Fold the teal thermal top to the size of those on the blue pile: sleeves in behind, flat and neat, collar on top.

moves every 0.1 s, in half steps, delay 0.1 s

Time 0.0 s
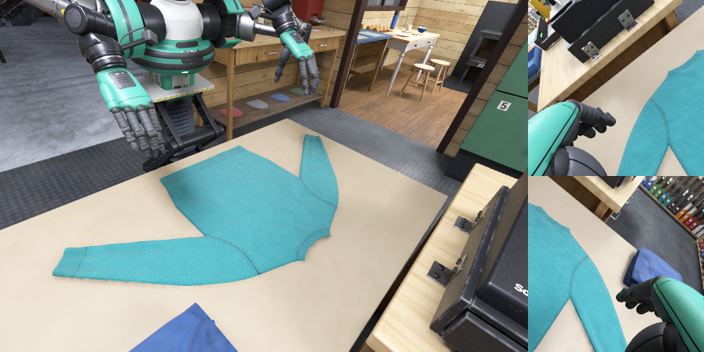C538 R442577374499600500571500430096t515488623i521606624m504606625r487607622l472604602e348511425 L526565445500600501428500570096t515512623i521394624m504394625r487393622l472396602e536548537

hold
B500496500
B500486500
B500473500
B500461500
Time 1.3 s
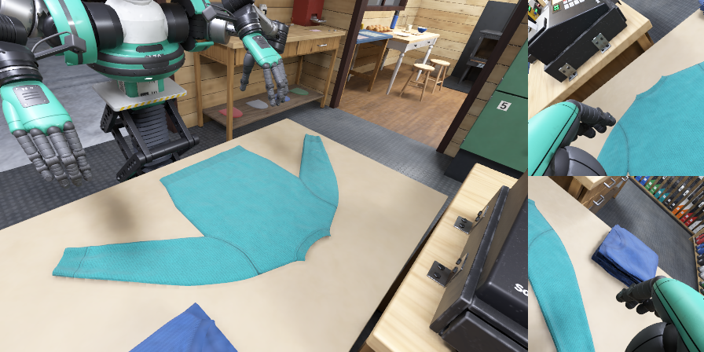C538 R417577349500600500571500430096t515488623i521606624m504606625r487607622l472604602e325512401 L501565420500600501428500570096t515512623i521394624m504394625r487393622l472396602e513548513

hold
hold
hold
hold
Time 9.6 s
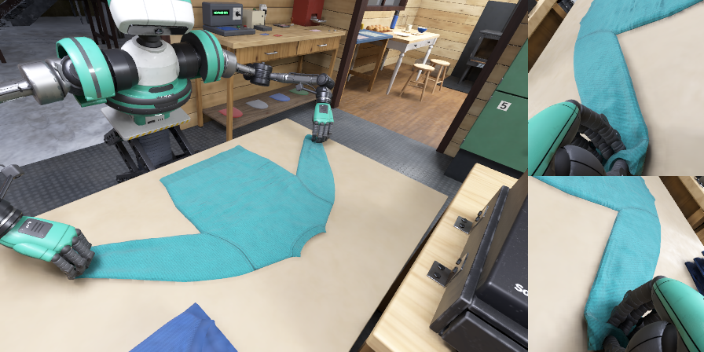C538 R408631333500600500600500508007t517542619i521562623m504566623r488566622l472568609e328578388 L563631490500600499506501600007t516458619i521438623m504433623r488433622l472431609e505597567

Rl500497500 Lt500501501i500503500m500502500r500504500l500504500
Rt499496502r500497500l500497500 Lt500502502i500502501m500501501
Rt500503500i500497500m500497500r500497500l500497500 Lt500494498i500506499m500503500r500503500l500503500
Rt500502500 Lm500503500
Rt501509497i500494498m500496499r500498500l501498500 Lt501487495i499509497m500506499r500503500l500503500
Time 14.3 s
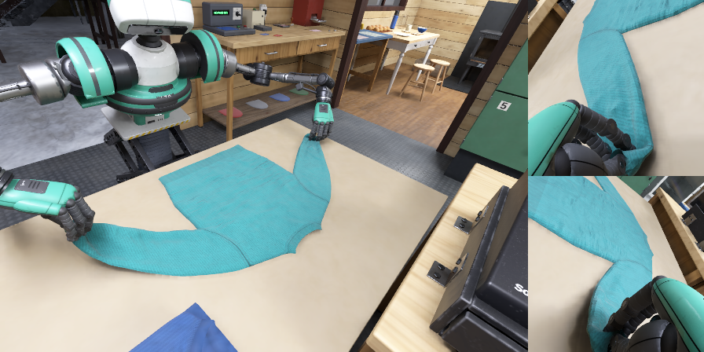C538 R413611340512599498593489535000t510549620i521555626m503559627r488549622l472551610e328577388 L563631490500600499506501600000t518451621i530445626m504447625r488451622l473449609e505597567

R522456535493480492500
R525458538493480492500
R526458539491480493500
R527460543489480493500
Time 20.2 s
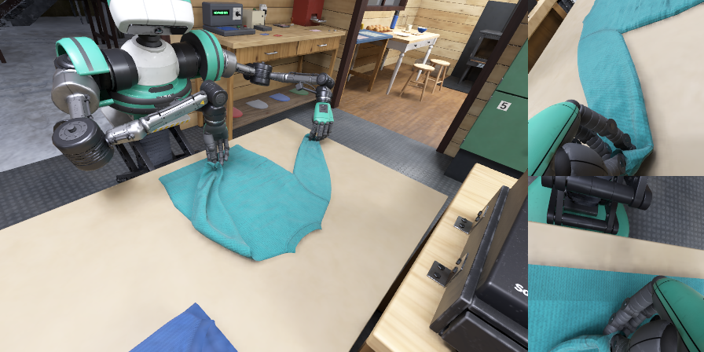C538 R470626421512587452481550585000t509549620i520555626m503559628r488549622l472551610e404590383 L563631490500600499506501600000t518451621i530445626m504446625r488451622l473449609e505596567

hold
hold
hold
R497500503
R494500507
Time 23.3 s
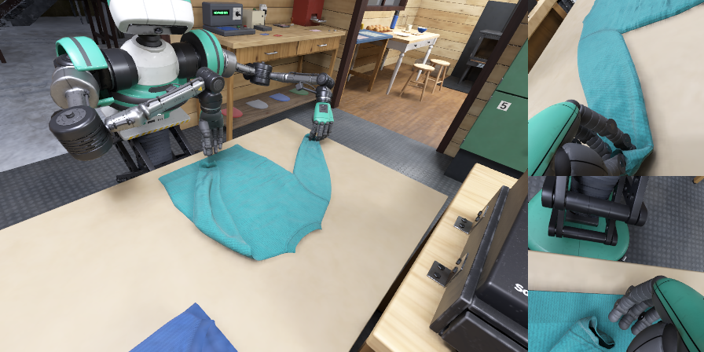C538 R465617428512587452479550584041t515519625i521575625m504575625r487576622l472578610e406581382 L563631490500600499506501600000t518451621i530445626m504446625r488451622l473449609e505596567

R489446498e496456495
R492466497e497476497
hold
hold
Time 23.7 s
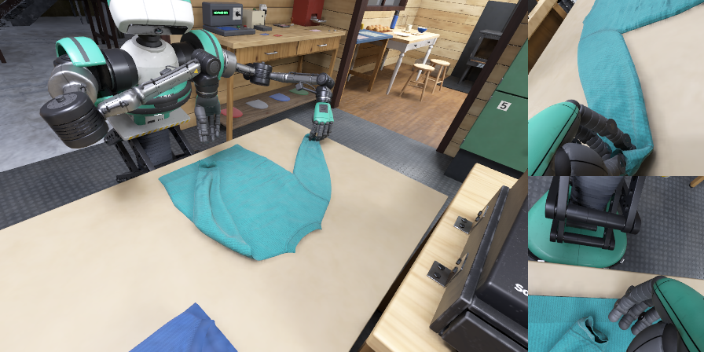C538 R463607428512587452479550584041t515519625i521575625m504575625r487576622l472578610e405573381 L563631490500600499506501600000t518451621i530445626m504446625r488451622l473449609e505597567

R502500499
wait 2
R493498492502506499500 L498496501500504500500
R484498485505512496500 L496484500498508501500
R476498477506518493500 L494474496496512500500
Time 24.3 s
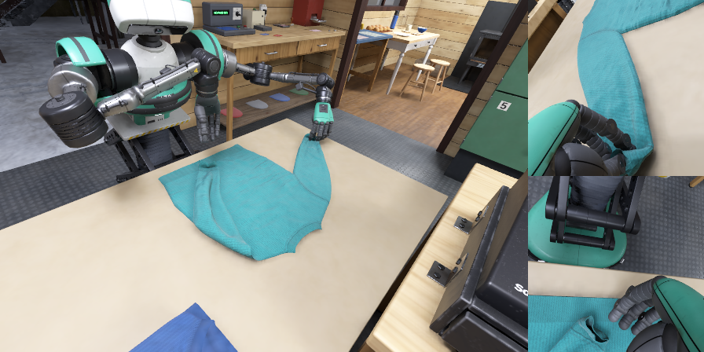C538 R463607428511587452481549585041t515519625i521575625m504575625r487576622l472578610e404573381 L563630490500600499507501600000t518451621i530445626m504446625r488451622l473449609e505596567

R473498474508520493500 L492466495493512498500i489519491
R470496471511522494500 L490464495493514498500
R468496472511524494500 L487462494493514498500
R466496468510526492500 L486462492493514498500
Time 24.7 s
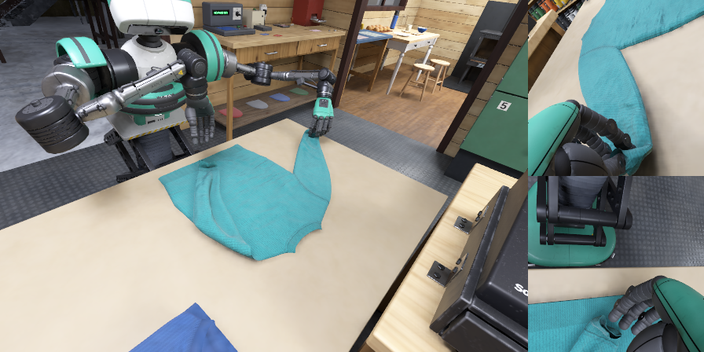C538 R457606423509589455495545589041t515519625i521575625m504575625r487576622l472578610e394575377 L561624489500600495515505599000t518450621i531445626m504446625r488451622l473449609e506596566

R465496464512528491500 L484460491493516498500
R462496463512528491500 L482458487492516497500
R461496464512528491500 L480458486492516497500
R460496462513530489500 L477456485492518495500
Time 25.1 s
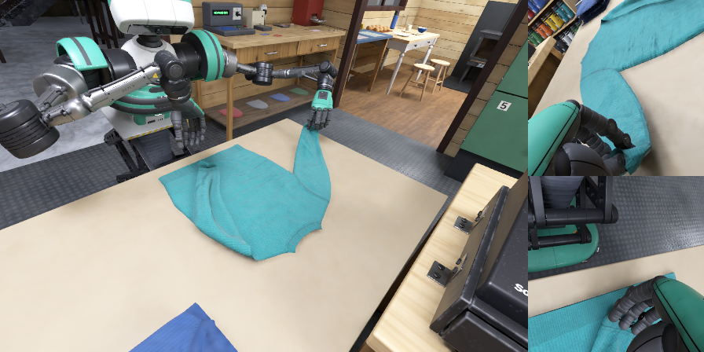C538 R450606416506592461515538591041t515519625i521575625m504575625r487576622l472578610e379578374 L558616487501599490526509596000t518450621i531445626m504446625r488451622l473449609e507595565

R459496460513532489500 L473456485493518494500
R457496461514532491500e402494512 L470456482493518494500
R457496461514532491500e400488519 L467456480493520492500
R457496461514532491500 L464458477491520493500
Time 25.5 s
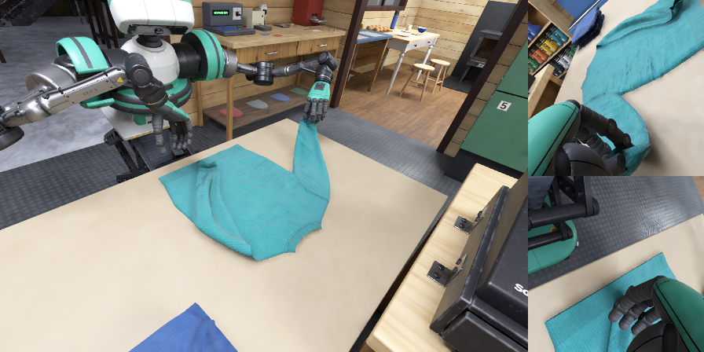C538 R441605408506595468538528588041t515519625i521575625m504575625r487576622l472578610e359578375 L553607483504599485538513591000t518450621i531445626m504446625r488451622l473449609e508594564

R459496460514532491500 L460460474492520490500
R459496460514530491500 L459462471494520489500
R460496462514530491500 L456462469493520488500
R461496464512528491500 L454464468493520488500
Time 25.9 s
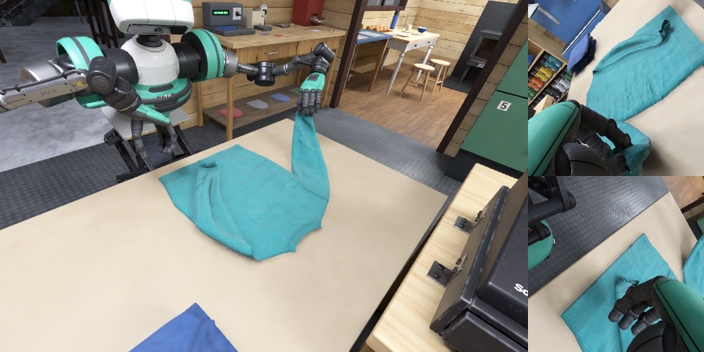C538 R433604400506597476558516580041t515519625i521575625m504575625r487576622l472578610e339575381 L545599478508597479552514584000t518450621i531445626m504446625r488451622l473449609e509594562

R463496465512528491500 L451468467495520487500e508496488
R466498466510526492500 L449472466495520487500
R466498468510526492500 L446474465496522484500
R468498472510524492500 L445478463496522482500
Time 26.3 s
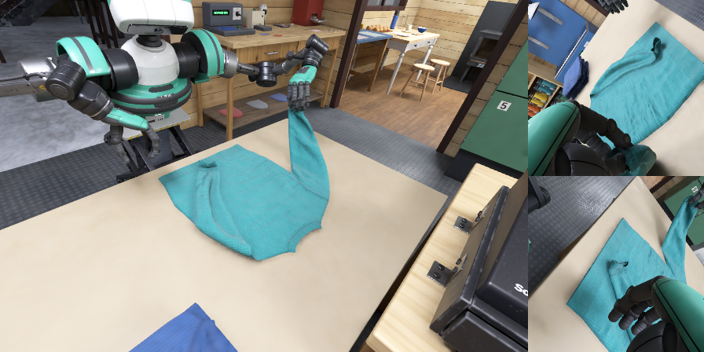C538 R425604393509598482574506567041t515519625i521575625m504575625r487576622l472578610e324570391 L535592471514595473565512575000t518450621i531445626m504446625r488451622l473449609e511594559

R470496473510520492500 L443480462497520482500r500501500
R476498475509518495500 L442486460497520482500
R480498480507516495500 L442490460499520481500m501509495
R487498488 L442496460501520480500
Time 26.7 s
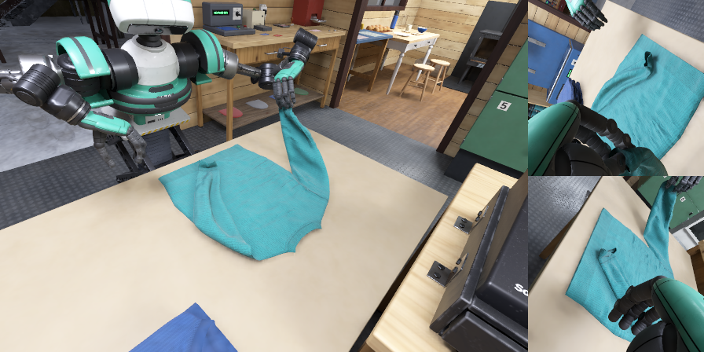C538 R419603388511598487583497555041t515519625i521575625m504575625r487576622l472578610e316566400 L524588463522593469576504565000t518450621i531445626m503446625r488452622l473449609e514594552

L440500461501520480500
R500500500500500500500 L442504460503518480500
L442508460505518479500
L443512462507518480500i489519492
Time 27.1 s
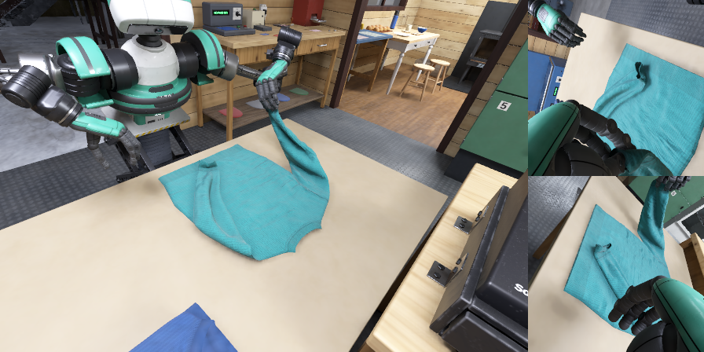C538 R417603386512599488586496552041t515519625i521575625m504575625r487576622l472578610e314565402 L513588454530589467584491553000t517449621i531445626m503446625r488452622l473449609e517595543

L445518461508518482500
L447522462511518485500
L450524463514518486500i490520491l500501500
L453526466515516488500
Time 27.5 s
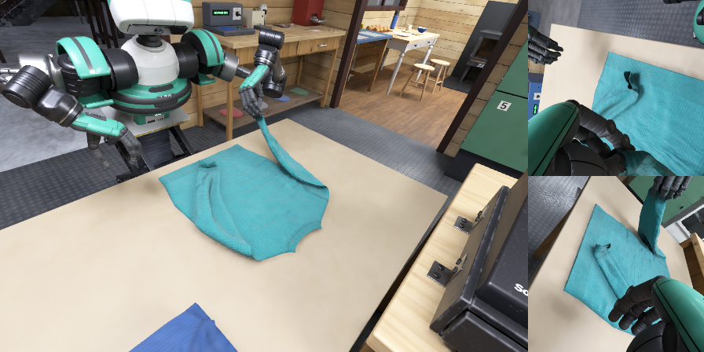C538 R417603386512599488586496551041t515519625i521575625m504575625r487576622l472578610e314565402 L501592447538587468588477541000t517449621i529444626m503446625r488452622l473449609e519595531

L456528468515516490500
L456532469515516490500i492522490e501488451
L459534471515516490500i493522490e502480459
L462536474514516491500e498486460
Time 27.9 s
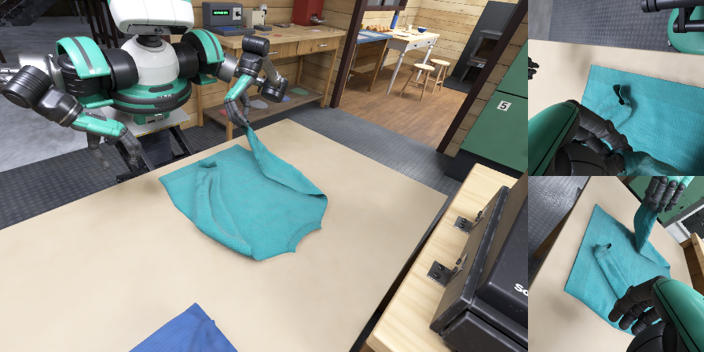C538 R417603386512599488586496551041t515519625i521575625m504575625r487576622l472578610e314565402 L492598440542587473590465527000t516449620i527443627m503446625r488452622l473450609e519594518

L466538477514516492500e494498455
L468540478514516492500e495494459
L473540478514514492500i496524489e497484465
L476538481515514494500e494488468
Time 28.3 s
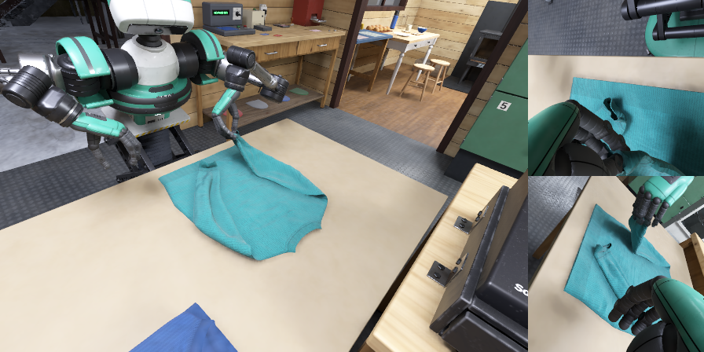C538 R417603386512599488586496552041t515519625i521575625m504575625r487576622l472578610e314565402 L485606435545587478589457513000t514448620i524442627m502445625r488452622l473450609e518592510

L477538485515514494500e490498467
L480538486513512495500t505478487e491494471
L482538487513512495500e495486476
L485536489511512496500e495490476
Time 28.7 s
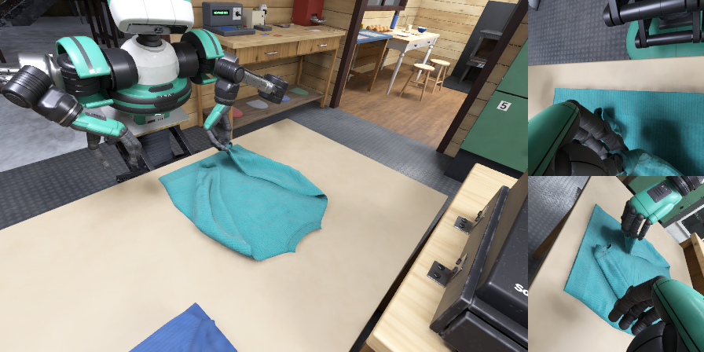C538 R417603386512599488586496551041t515519625i521575625m504575625r487576622l472578610e314565402 L481614432547587483588453500000t514448620i522440627m502445625r488452622l473450609e517590503

L488534492512510498500
L489532493512510498500
L491530493512510498500
L492528495509510496500
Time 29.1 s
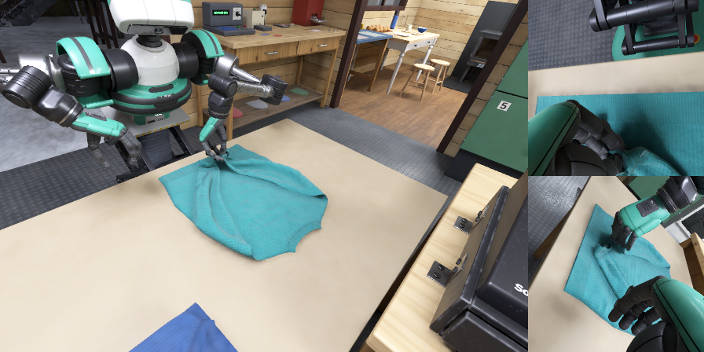C538 R417603386512599488586496552041t515519625i521575625m504575625r487576622l472578610e314565402 L478621430548587487586451489000t514448620i522440627m502445625r488452622l473450609e515589498

L494524496507508497500
L496516500
L498506501
hold
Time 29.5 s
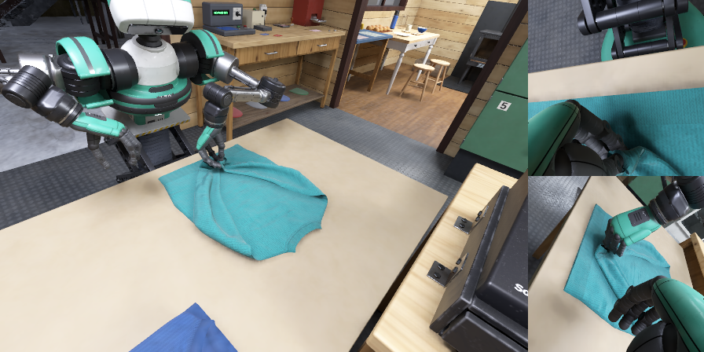C538 R417603386512599488586496551041t515519625i521575625m504575625r487576622l472578610e314565402 L477626429549587489585450482000t514448620i522440627m502445625r488452622l473450609e513591495

hold
hold
L497500503
L493500509
L492500512
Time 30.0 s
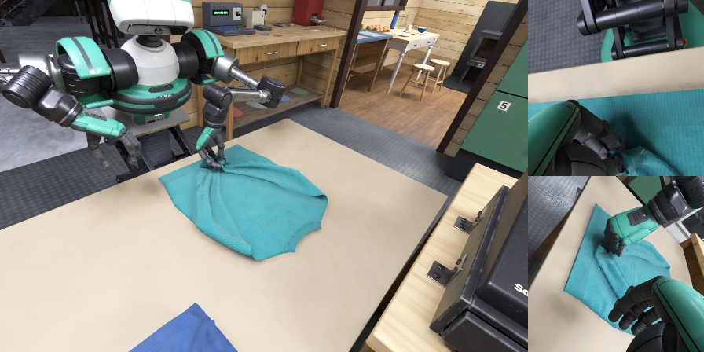C538 R417603386512599488586496551041t515519625i521575625m504575625r487576622l472578610e314565402 L476626429549587489585450482000t514448620i522440627m502445625r488452622l473450609e513591495

L492500512501500502500i498526489
L495500508502500506500t504487493i498520492m502507497r500497500l499497500
L498498505504500511500t502502500i499511496m502503499r500494500l500495500
L500494500504500518500t501519504i499499498m501494500r500484501l499486501
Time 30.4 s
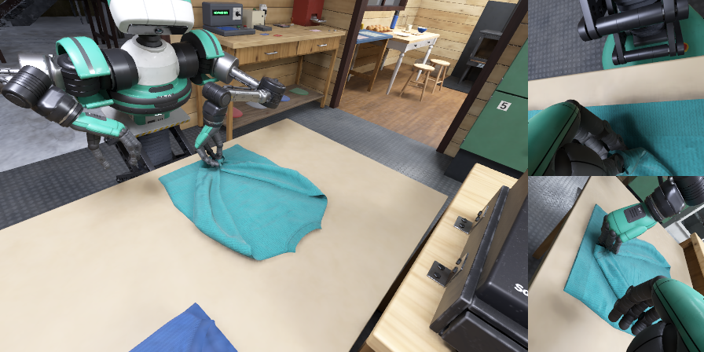C538 R417603386512599488586496551041t515519625i521575625m504575625r487576622l472578610e314565402 L475627431546588490586452481000t514448620i522440627m502445625r488451622l472449609e514592497

L500494500504500522500t501516504i499504498m502498500r500493500l500494500
L498496501505500526500t500521504i498498498m502493500r500492500l499492500
L496498501506500528500t500509502i499498500m501497500r500499499l501497499
L494500502507500529500t500509500i500492500m500492500r500493500l500492500
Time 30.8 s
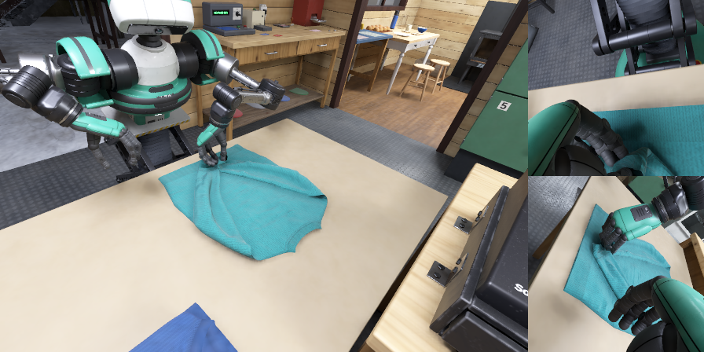C538 R417603386512599488586496551041t515519625i521575625m504575625r487576622l472578610e314565402 L474626432532595493592468480012t515468624i521441625m504440625r488440622l472439609e514594498

L489502504506500528500t500509500i500489500m499489500r500491500l501489500
L481504507505500526500t500511500i500487500m500487500r500490500l500486500
L476504509505500524500i500490500m500491500r500490500
L470504511503500520500
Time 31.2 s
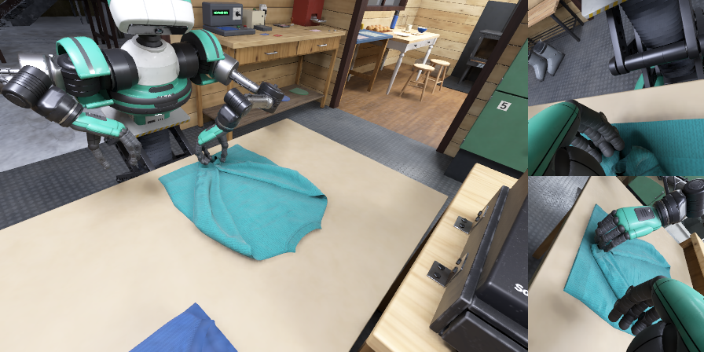C538 R417603386512599488586496551041t515519625i521575625m504575625r487576622l472578610e314565402 L470627433513599497597487479036t515478625i521428625m504427625r488430622l472426609e513597500

L466502513504500516500
L464500513503500514500
L464494513502500510500
L468482512502500506500
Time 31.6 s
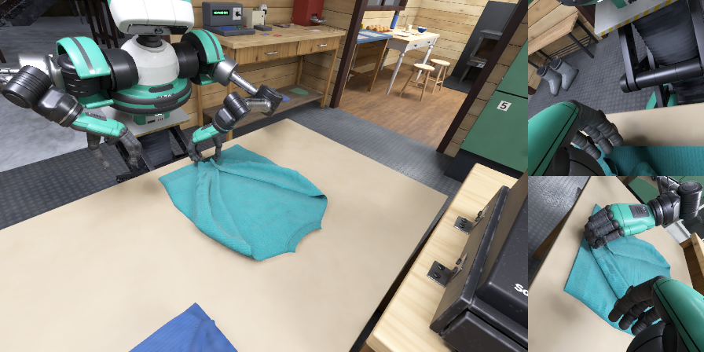C538 R417603386512599488586496551041t515519625i521575625m504575625r487576622l472578610e314565402 L463627435501600499598499479041t515481625i521425625m504425625r488425622l472422609e512601501

L474468510e502486493
L481448507
L489438504
L496458500
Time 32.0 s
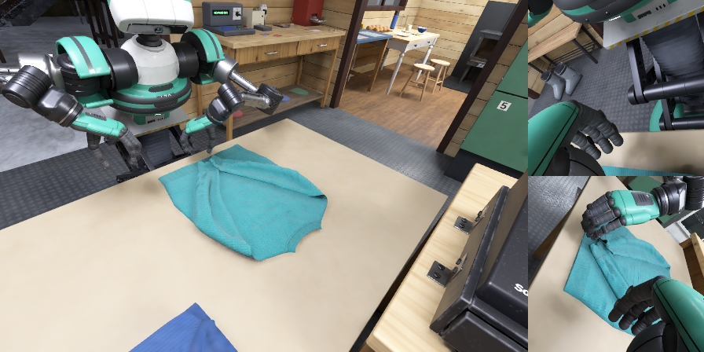C538 R417603386512599488586496551041t515519625i521575625m504575625r487576622l472578610e314565402 L458619437500600500598500479041t515481625i521425625m504425625r488425622l472422609e512599500

L499484498
L500498500
hold
hold
hold
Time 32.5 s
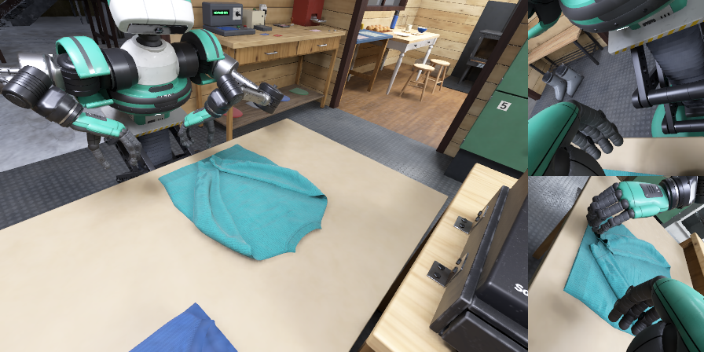C538 R417603386512599488586496552041t515519625i521575625m504575625r487576622l472578610e314565402 L458615437500600500598500479041t515481625i521425625m504425625r488425622l472422609e512597498

B505500500
B514500500
B524500500
B530500500
B532500500
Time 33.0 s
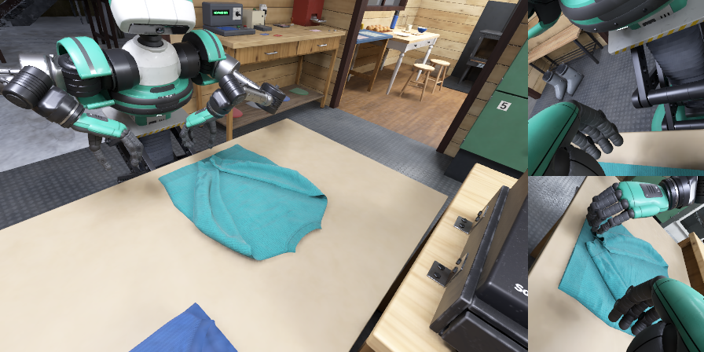C538 R420603383513598488586495551041t515519625i521575625m504575625r487576622l472578610e317565399 L461615434500600500598500479041t515481625i521425625m504425625r488425622l472422609e516597495

B530500500
B525500500
B516500500
hold
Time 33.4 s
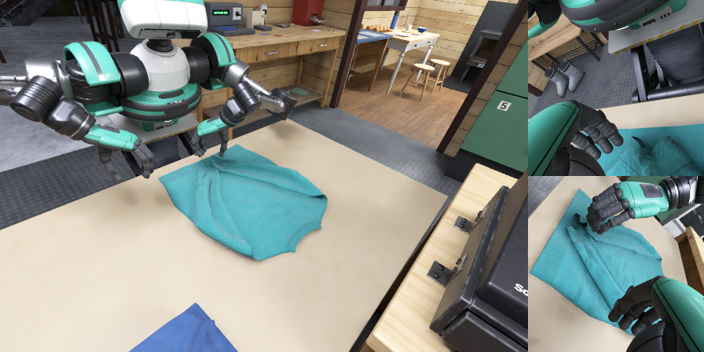C538 R430603374512599488586496551041t515519625i521575625m504575625r487576622l472578610e326565390 L470616425500600500598500479041t515481625i521425625m504425625r488425622l472422609e525597486

hold
hold
hold
hold
